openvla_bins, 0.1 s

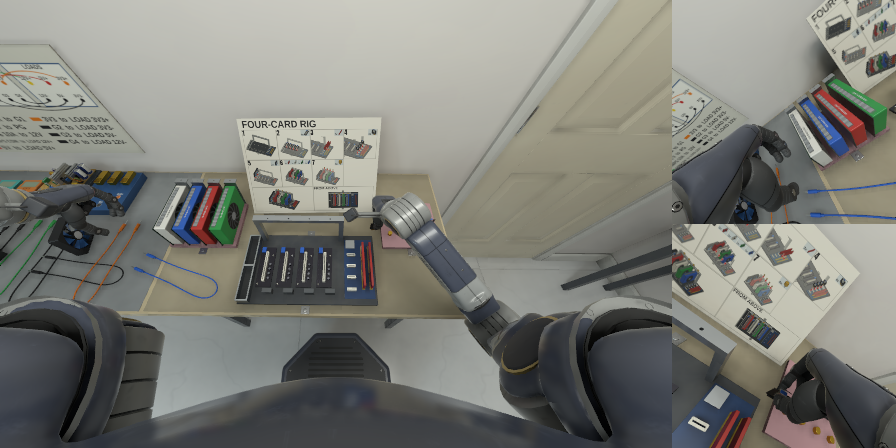R 117 -1 656, 0 53 85, 1 -85 53, 0, tips 15 39 124, 16 56 125, 6 44 66, -10 40 58, -21 40 52. L -531 -6 524, 0 54 84, 0 84 -54, 37, tips 15 -21 124, 24 -73 125, 7 -73 125, -10 -40 66, -22 -39 60. Base. Head 0 57. Camera 646, 0 -54 -84

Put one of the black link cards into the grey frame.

115 136 120 128 128 128 0 128 128 128 128 128 128 128 128 128 128 129 127 128 128 128 128 128 128 128 128 128 98 128 128 128 128 128 128 128 128 128 128 128 128 128 128 128 128 128 128 128 128
